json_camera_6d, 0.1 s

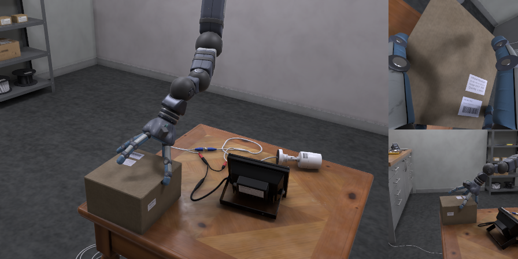R -147 109 1062, -45 89 -5, -73 -34 59, 150, tips 0 -96 141, 90 0 145, 3 107 135, -99 0 140. Camera 678, 4 -90 -44
{"arm": {"position": [-0.147, 0.109, 1.062], "rotation": [-0.512, -0.305, -0.803, -0.729, -0.340, 0.594], "gripper": 0.150, "thumb": [0.000, -0.096, 0.141], "index": [0.090, 0.000, 0.145], "middle": [0.003, 0.107, 0.135], "ring": [-0.099, 0.000, 0.140]}}

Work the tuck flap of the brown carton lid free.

{"arm": {"position": [-0.150, 0.112, 1.068], "rotation": [-0.513, -0.303, -0.804, -0.734, -0.331, 0.593], "gripper": 0.150, "thumb": [0.001, -0.057, 0.152], "index": [0.090, 0.000, 0.145], "middle": [-0.002, 0.042, 0.153], "ring": [-0.093, 0.000, 0.144]}}
